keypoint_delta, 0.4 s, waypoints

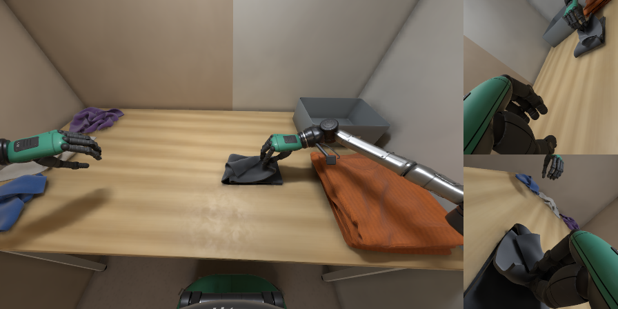R 128 438 372, -42 90 5, -91 -42 -4, 0, tips 16 39 124, 22 53 126, 2 51 128, -12 47 122, -28 50 109. L -413 342 294, 27 89 36, -81 42 -41, 31, tips 15 -24 124, 21 -69 125, 4 -69 125, -13 -70 122, -28 -72 109. Base. Head 0 40. Camera 497, 0 73 68, 100 0 0

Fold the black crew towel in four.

R517524499493498501494497501t505541475i497473486m503483490r500501500l500501500 L500500500496502498504498502t500500500i500500500m500500500r500500500 B500500500 E500500
